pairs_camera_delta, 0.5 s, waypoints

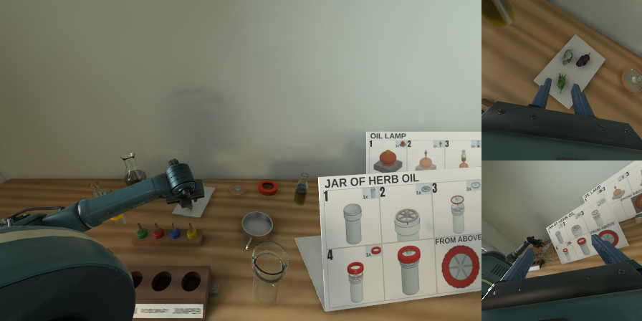R 503 185 61, -39 -40 83, 86 17 49, 110. L -186 138 640, -17 45 88, 96 -15 26, 39. Base. Head 30 30. Camera 500, 0 -87 -50

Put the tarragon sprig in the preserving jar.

R: position x=+0 y=+0 z=+0 | L: position x=-4 y=+22 z=+30 rotation rx=+0.1 ry=+0.1 rz=+0.0 | base forward=+0 left=+0 turn_left=+0.0
